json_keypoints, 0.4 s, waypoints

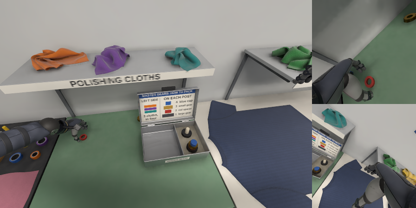R 428 -435 448, 0 0 -100, 100 0 0, 96, tips 15 -12 123, 21 106 124, 4 106 125, -13 107 122, -28 104 102. L 576 414 42, 0 -1 -100, -100 2 0, 64, tips 15 -7 125, 24 -86 126, 6 -86 126, -10 -40 66, -22 -39 59. Head 0 43. Camera 133 0 678, 73 0 -68, 0 -100 0
{"right": {"points": [428.3, -435.1, 568.3, 370.3, -435.0, 448.3, 486.3, -435.1, 448.3], "thumb": [14.9, -12.0, 123.1], "index": [21.1, 105.6, 124.2], "middle": [3.9, 106.3, 125.3], "ring": [-12.5, 106.7, 121.6], "little": [-28.2, 104.4, 102.2]}, "left": {"points": [576.5, 414.8, 161.6, 533.7, 414.8, 41.8, 618.2, 413.1, 41.5], "thumb": [14.5, -6.8, 124.5], "index": [23.9, -86.3, 125.5], "middle": [5.8, -86.3, 125.8], "ring": [-10.0, -39.9, 65.5], "little": [-21.7, -39.4, 59.3]}, "head": [0.000, 0.750]}

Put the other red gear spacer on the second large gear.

{"right": {"points": [427.8, -435.5, 568.3, 369.8, -435.3, 448.3, 485.8, -435.4, 448.3]}, "left": {"points": [576.7, 415.3, 159.6, 534.0, 416.0, 39.7, 619.0, 413.4, 39.6], "thumb": [14.9, -6.3, 124.5], "index": [23.9, -86.4, 125.5], "middle": [5.7, -86.5, 125.8], "ring": [-10.0, -40.0, 64.7], "little": [-21.2, -39.2, 59.3]}}
